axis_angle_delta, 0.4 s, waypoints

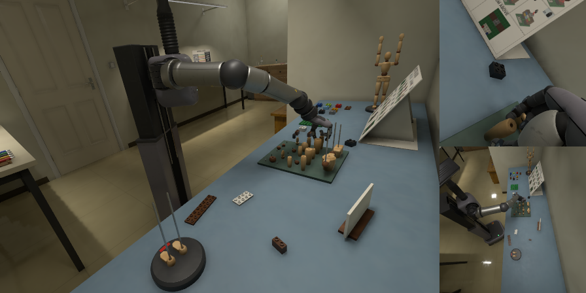R 658 -71 778, 1 10 -99, 99 -13 0, 16, tips 13 19 104, 13 59 105, 5 36 62, -9 34 55. Base. Camera 432 -922 1143, -22 89 -40, 98 19 -12

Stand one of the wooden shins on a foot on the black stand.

position: 0.0 0.0 -0.1; gripper: 0.9; thumb: 0.0 0.5 0.0; index: 0.0 -0.5 0.0; middle: 0.0 0.0 0.0; ring: 0.0 0.0 0.0
base: 0.0 0.0 0.0
